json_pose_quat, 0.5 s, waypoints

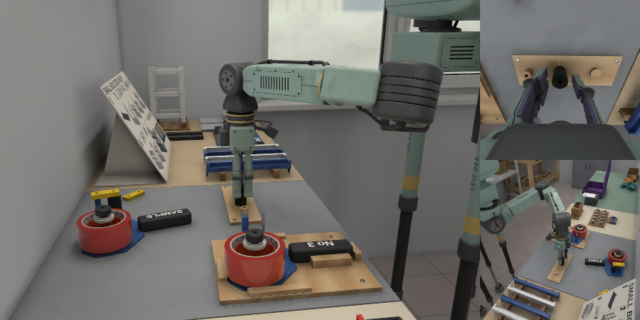R 627 24 55, 0 0 -100, -1 -100 0, 44. Base. Camera 758 939 406, -13 -95 -30, -99 14 -1
{"arm": {"position": [0.627, 0.024, 0.055], "rotation": [0.002, 1.000, -0.004, 0.000], "gripper": 0.044}, "base": [0.000, 0.000, 0.000]}

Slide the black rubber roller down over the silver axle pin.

{"arm": {"position": [0.627, 0.024, 0.051], "rotation": [-0.001, 1.000, -0.004, -0.001], "gripper": 0.016}}
